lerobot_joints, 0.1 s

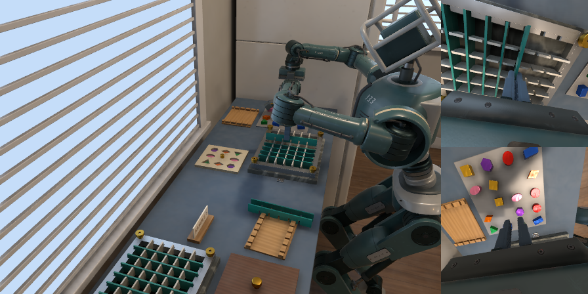R joints 92 70 -80 102 -86 101 -57, 432 -369 140, 0 0 -100, -100 0 0, 14. L joints 99 1 -99 89 100 -81 87, 391 -81 73, -1 0 -100, 0 -100 0, 3. Torso joints 284. Base. Camera 212 1241 799, 28 -81 -51, -95 -32 -1
{"right_j1.pos": 92.2, "right_j2.pos": 69.7, "right_j3.pos": -80.2, "right_j4.pos": 102.4, "right_j5.pos": -86.4, "right_j6.pos": 101.5, "right_j7.pos": -56.7, "right_grip.pos": 13, "left_j1.pos": 99.2, "left_j2.pos": 0.8, "left_j3.pos": -99.5, "left_j4.pos": 89.4, "left_j5.pos": 99.7, "left_j6.pos": -80.9, "left_j7.pos": 87.3, "left_grip.pos": 3, "t1.pos": 284.4, "forward.pos": 0.0, "left.pos": 0.0, "turn_left.pos": 0.0}

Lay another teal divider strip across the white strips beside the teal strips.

{"right_j1.pos": 92.2, "right_j2.pos": 69.7, "right_j3.pos": -80.2, "right_j4.pos": 102.4, "right_j5.pos": -86.4, "right_j6.pos": 101.5, "right_j7.pos": -56.7, "right_grip.pos": 13, "left_j1.pos": 98.6, "left_j2.pos": 0.8, "left_j3.pos": -99.8, "left_j4.pos": 89.4, "left_j5.pos": 99.2, "left_j6.pos": -80.5, "left_j7.pos": 87.3, "left_grip.pos": 0, "t1.pos": 284.4, "forward.pos": 0.2, "left.pos": 0.0, "turn_left.pos": 0.0}
